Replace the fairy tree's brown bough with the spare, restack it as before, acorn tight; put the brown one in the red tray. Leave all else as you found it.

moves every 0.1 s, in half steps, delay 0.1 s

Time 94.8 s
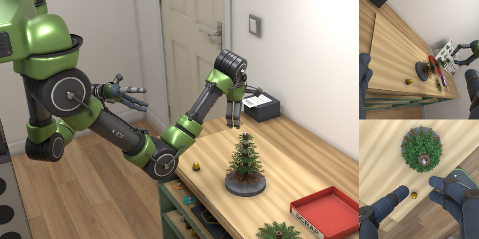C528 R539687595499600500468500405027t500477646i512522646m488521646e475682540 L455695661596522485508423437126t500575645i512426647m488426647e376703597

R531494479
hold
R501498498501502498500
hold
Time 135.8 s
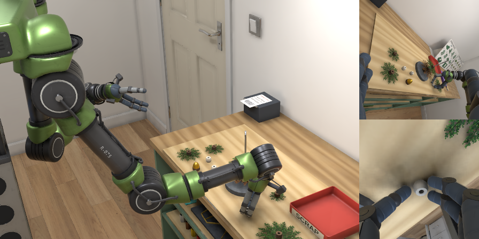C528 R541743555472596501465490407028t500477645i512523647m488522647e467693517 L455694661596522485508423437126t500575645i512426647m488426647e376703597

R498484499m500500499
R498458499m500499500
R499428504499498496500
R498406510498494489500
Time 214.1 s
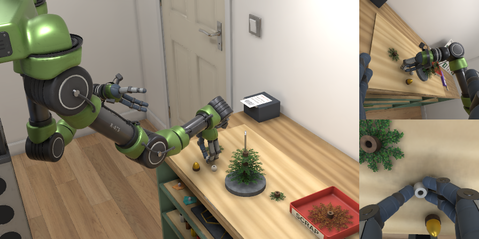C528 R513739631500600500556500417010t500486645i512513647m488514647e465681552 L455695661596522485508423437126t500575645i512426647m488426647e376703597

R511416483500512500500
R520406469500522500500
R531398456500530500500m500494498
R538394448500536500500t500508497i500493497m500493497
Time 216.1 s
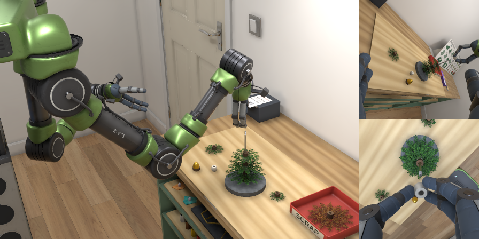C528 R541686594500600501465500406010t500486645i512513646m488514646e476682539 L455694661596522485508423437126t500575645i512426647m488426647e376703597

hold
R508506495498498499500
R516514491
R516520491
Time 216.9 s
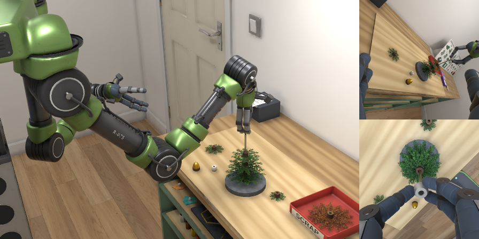C528 R543694593500600500466500406010t500486645i512513646m488514646e475683537 L455694661596522485508423437126t500575645i512426647m488426647e376703597

R499586497
R499582497
R499564497t500506498i500495498m500495498
R498536499t500502499i500498499m500498499
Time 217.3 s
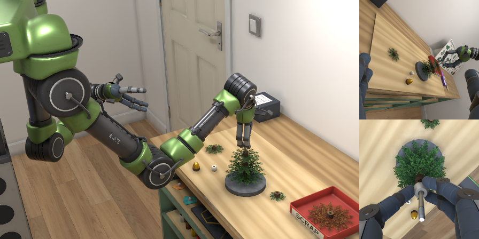C528 R543708593500600500465500406010t500486645i512513646m488514646e470687535 L455694661596522485508423437126t500575645i512426647m488426647e376703597

R498516499t500499500i500501500m500501500
Rt500498500i500502500m500502500
Rt500497500i500503500m500503500
Rt500496500i500504500m500504500
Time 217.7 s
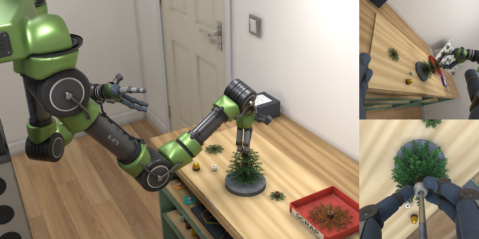C528 R543710593501600500466500406014t500484645i512515647m488516646e469688534 L455694661596522485508423437126t500575645i512426647m488426647e376703597

Rt500493500i500508500m500508500
Rt500494500m500506500
hold
R499494497t500499500i500501500m500500501
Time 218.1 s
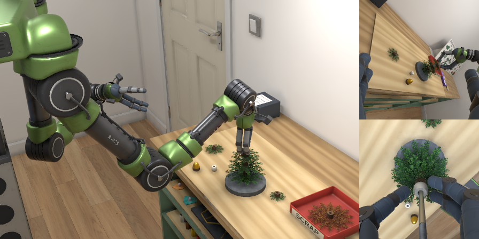C528 R543710593501600500466500406028t500477645i512522647m488522646e469688534 L455694661596522485508423437126t500575645i512426647m488426647e376703597

R499470497m500499500
R499442497
R498412499
R498398499
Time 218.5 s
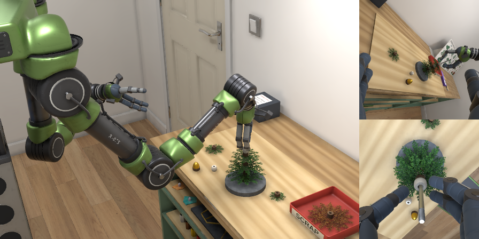C528 R543700593501600500465500406027t500477645i512522647m488521647e472686536 L455694661596522485508423437126t500575645i512426647m488426647e376703597

R496402505
R493420512
R485450531
R476474553
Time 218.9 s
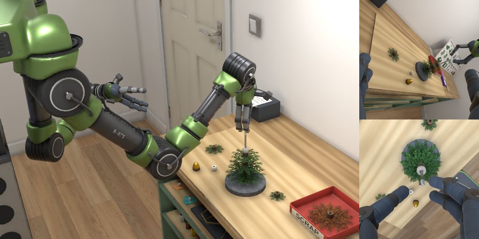C528 R543687595501600500466500406027t500477645i512522647m488521647e476681540 L455694661596522485508423437126t500575645i512426647m488426647e376703597

R464508576
R457532595
R456558599
R456576597
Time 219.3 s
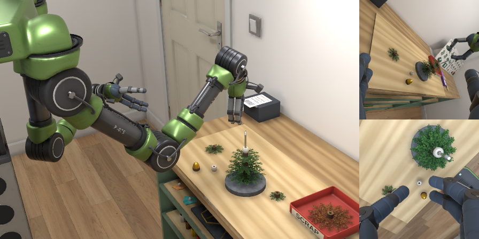C528 R536691611500600499466500406027t500477645i512522647m488521647e473680547 L455695661596522485508423437126t500575645i512426647m488426647e376703597

R458586591
R459588589
R459588589
R461586590501498498500
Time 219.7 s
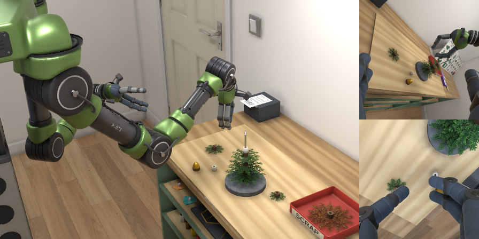C528 R529707628500600499465499406027t500477645i512522647m488521647e467680552 L455695661596522485508423437126t500575645i512426647m488426647e376703597

R461586590
R460586588
R462582580502500501500
R468572569
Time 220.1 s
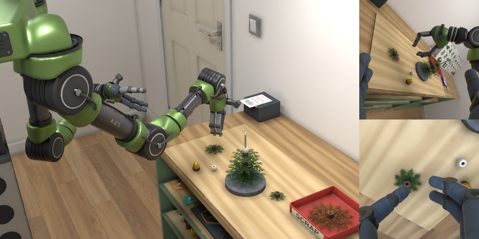C528 R523723644500600499466499406027t500477645i512522647m488521647e465677559 L455695661596522486508423437126t500575645i512426647m488426647e376703597

R479562546
R487550525
R495530509
hold
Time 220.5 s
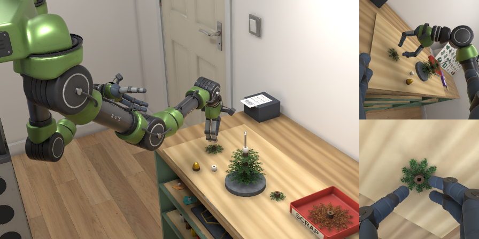C528 R520733651500600499466499406027t500477645i512522647m488521647e464673563 L455695661596522485508423437126t500575645i512426647m488426647e376703597

hold
hold
R499518497
R499536497503500499500t500503500i500496500m500496500
R499546497t500504500i500495500m500495500
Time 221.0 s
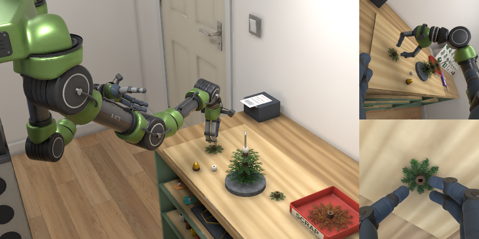C528 R520735651500600499466500406027t500477645i512522647m488521647e464673564 L455695661596522485508423437126t500575645i512426647m488426647e376703597

R499542497502498501500t500504500i500495500
R499526497t500504500i500495500m500495500
R499512497500500500500t500504500i500495500m500495500
Rt500504500i500495500m500495500
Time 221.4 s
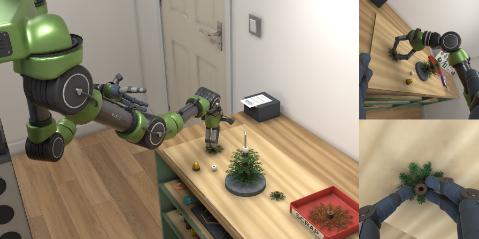C528 R520742651500600500467500406017t500482645i512516647m488516647e465673564 L455695661596522485508423437126t500575645i512426647m488426647e376703597

Rt500504500i500495500m500495500
Rt500504500i500495500m500495500
Rt500499500i500495500m500495500
Rt500501500i500499500m500499500
Rt500505498i500497498m500498498
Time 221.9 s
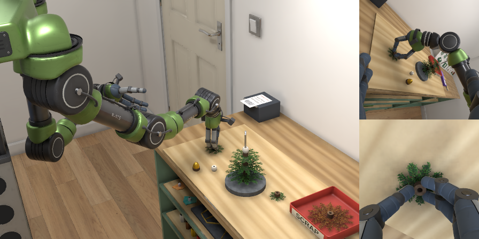C528 R520742651500600500467500406009t500484646i512510647m488510647e465673564 L455695661596522485508423437126t500575645i512426647m488426647e376703597

Rt500508497m500498498
Ri500497498m500497498
Rt500506498i500496499m500496499
R499494497
R499470497
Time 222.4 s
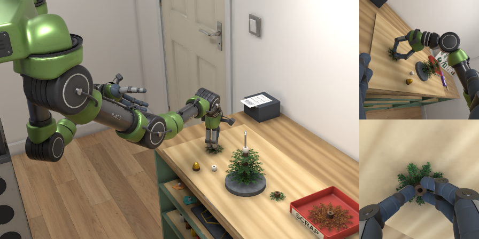C528 R520742651500600500467500406007t500486645i512511646m488511646e465673564 L455695661596522485508423437126t500575645i512426647m488426647e376703597

R499440497
R503406491
R508386479
R515380459
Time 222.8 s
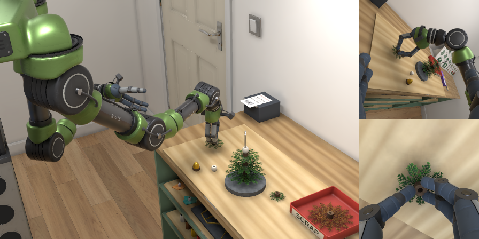C528 R520731650500600500467500406007t500486645i512511647m488511647e464675562 L455695661596522485508423437126t500575645i512426647m488426647e376703597

R522384440500500500500
R531394422
R536400413
R538406407
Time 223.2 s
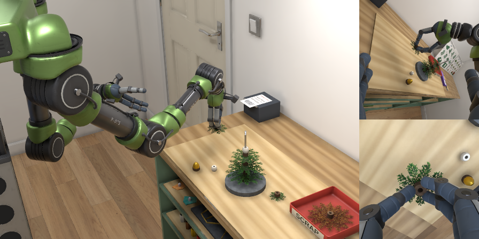C528 R525708638501600501467501406007t500486645i512511647m488511647e466678557 L455695661596522485508423437126t500575645i512426647m488426647e376703597

R539410405
R540416402
R541422398499502502500
R544434390
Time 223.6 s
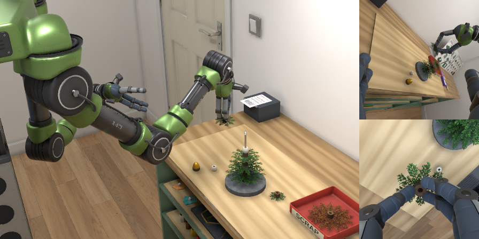C528 R531695623501600501466501406007t500486645i512511647m488511647e471679551 L455695661596522485508423437126t500575645i512426647m488426647e376703597

R547446387
R545462387
R543474392
R534486412
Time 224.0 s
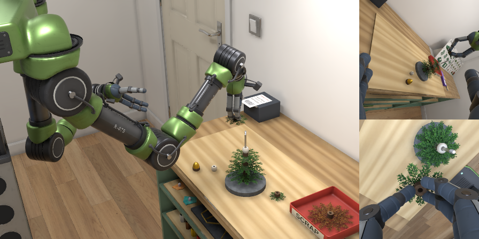C528 R539686604500600501466501406007t500486645i512511647m488511647e476680543 L455695661596522485508423437126t500575645i512426647m488426647e376703597

R526492435
R514498462
hold
hold
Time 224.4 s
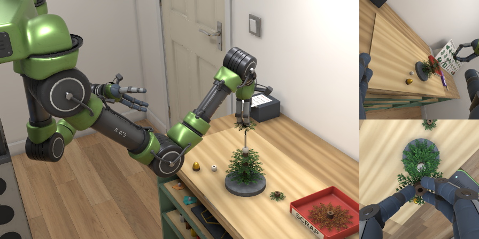C528 R543685593500600501466501406007t500486645i512511647m488511647e478680539 L455694661596522485508423437126t500575645i512426647m488426647e376703597

R498498499
hold
R498500499
R498508499
R496518499498502499500
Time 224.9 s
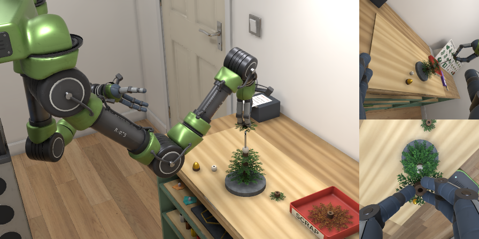C528 R543685593500600500466500406007t500486645i512511647m488511647e478680539 L455694661596522485508423437126t500575645i512426647m488426647e376703597

R497526497
R497532497
R499552497
R498572499
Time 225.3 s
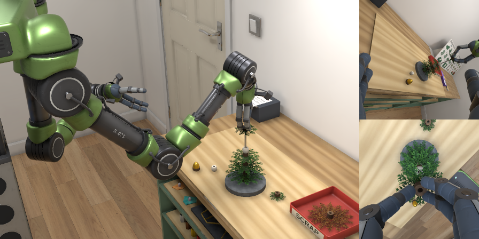C528 R543690593500600500465500406007t500486645i512511647m488511647e475683538 L455694661596522485508423437126t500575645i512426647m488426647e376703597

R498574499
R498562499t500503499
R499538497t500501500i500499500m500499500
Rt500499500i500501500m500501500
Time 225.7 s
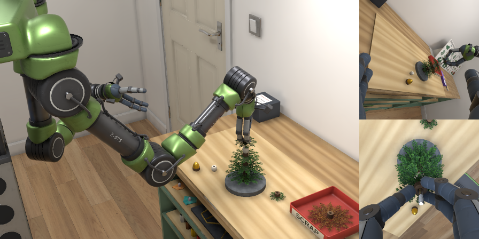C528 R543702593500600499465499406008t500486645i512511647m488511647e471686536 L455694661596522485508423437126t500575645i512426647m488426647e376703597

R499504497t500498500i500502500m500502500
R498500499t500497500i500504500m500504500
Rt500496500i500505500m500505500
Rt500493500i500509500m500509500
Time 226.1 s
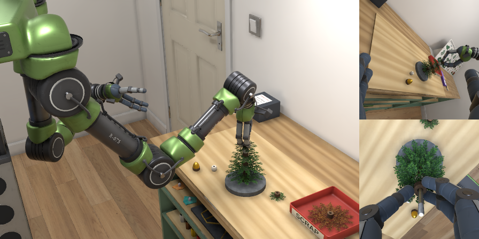C528 R543704593500600500465500406014t500483645i512514647m488514647e471686535 L455694661596522485508423437126t500575645i512426647m488426647e376703597

Rt500495500m500507500
hold
R499494497t500497500i500503500m500503500
R499472497
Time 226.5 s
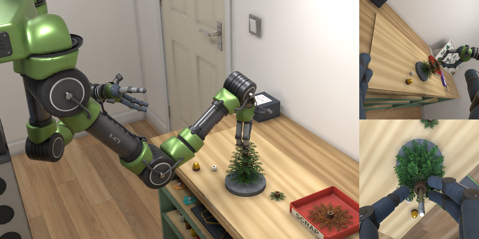C528 R543704593500600500465500406026t500478645i512521647m488521647e471686535 L455694661596522485508423437126t500575645i512426647m488426647e376703597

R498448499
R498428499
R497422501
R489428507500496500500
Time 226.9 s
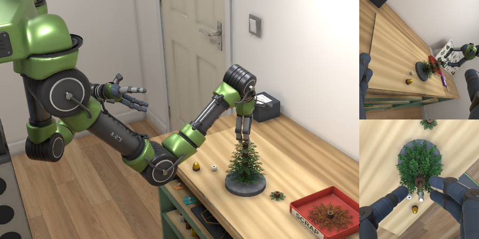C528 R543695593500600500465500406029t500476645i512522647m488522647e474683538 L455694661596522485508423437126t500575645i512426647m488426647e376703597

R479444516500492500500
R463468531500482500500
R448490543500474500500
R437520551500468500500
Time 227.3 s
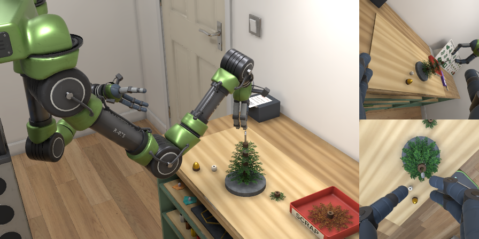C528 R539686597501600500471500404029t500476645i512522647m488522647e475681541 L455694661596522485508423437126t500575645i512426647m488426647e376703597

R433546556500468500500
R435572555500468500500
R442588549502468501500
R448600543502468501500
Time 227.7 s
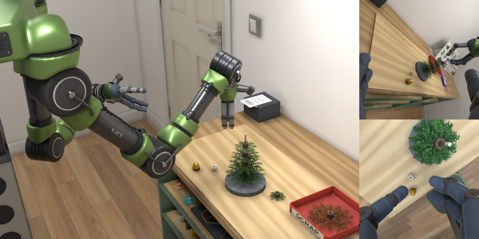C528 R528695607501600499491499400029t500476645i512522647m488522647e468685543 L455694661596522485508423437126t500575645i512426647m488426647e376703597

R455606537502470501500
R461610531500478500500
R468614524500488500500
R477610517
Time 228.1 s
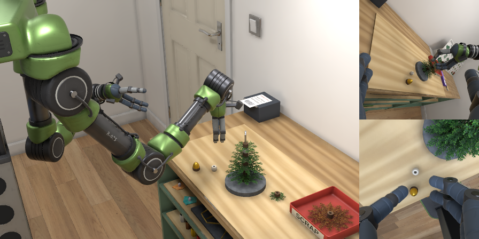C528 R520714614500600499508499400029t500476645i512522647m488522647e461689541 L455695661596522485508423437126t500575645i512426647m488426647e376703597

R484602509502498501500
R490580503
R496558501
R498532499
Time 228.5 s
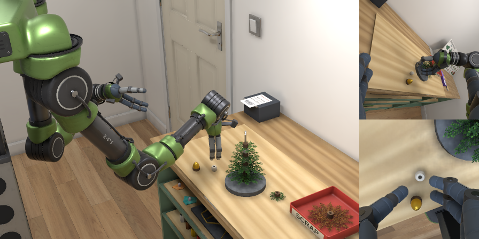C528 R518733616500600500509500400029t500476645i512522647m488522647e458691539 L455695661596522485508423437126t500575645i512426647m488426647e376703597

hold
hold
hold
R499516497
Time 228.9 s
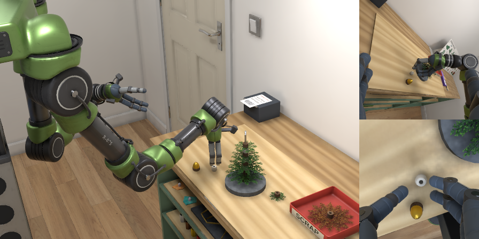C528 R518735616500600500509500400029t500476645i512522647m488522647e458691539 L455695661596522485508423437126t500575645i512426647m488426647e376703597

R499534497t500504500i500495500m500495500
R499544496t500505500i500494500m500494500
R499540497
R499526497t500505500i500494500m500494500
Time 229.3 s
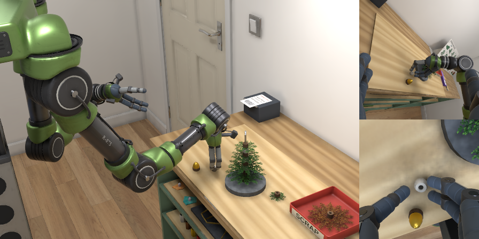C528 R518741616500600500509500400020t500480645i512518647m488518647e457692538 L455695661596522485508423437126t500575645i512426647m488426647e376703597

Rt500505500i500494500m500494500
Rt500505500i500494500m500494500
Rt500505500i500494499m500494499
Rt500501499i500498499m500498499
